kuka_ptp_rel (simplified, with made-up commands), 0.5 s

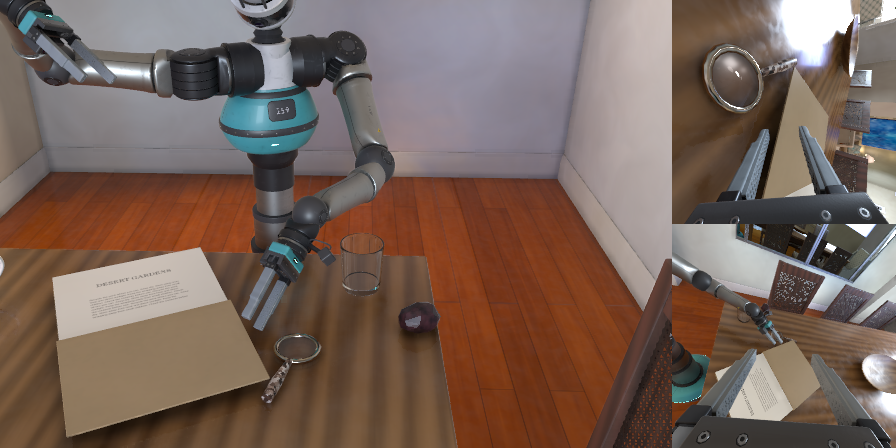R joints 87 116 -43 99 -41 92 -56, 240 -400 1313, 62 51 -60, 76 -59 29, 80. L joints 46 1 -65 72 -143 39 95, 497 -219 911, 46 -68 -57, 32 -47 82, 43. Torso joints 294. Camera 1432 -487 1611, -80 37 -47, 42 91 0

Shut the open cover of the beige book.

R: PTP_REL {A1 0.00, A2 0.02, A3 0.03, A4 0.05, A5 0.01, A6 -0.01, A7 0.03}
L: PTP_REL {A1 2.95, A2 -6.21, A3 -1.70, A4 -13.12, A5 5.34, A6 -6.16, A7 -7.54}
